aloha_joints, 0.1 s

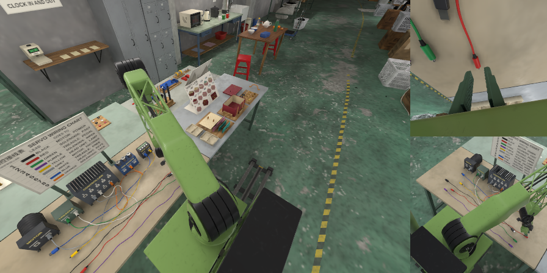R joints 18 71 135 31 -38 40, 551 -242 45, 3 -34 -94, 100 9 0, 24. Torso joints 924. Base. Camera -12 133 1062, 40 -52 -75, -79 -61 0
[0.321, 1.235, 2.353, 0.533, -0.659, 0.701, 0.23, 0.924, 0.000, 0.000, 0.000]

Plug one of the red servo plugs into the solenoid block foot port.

[0.321, 1.244, 2.350, 0.533, -0.664, 0.700, 0.23, 0.924, 0.000, 0.000, 0.000]
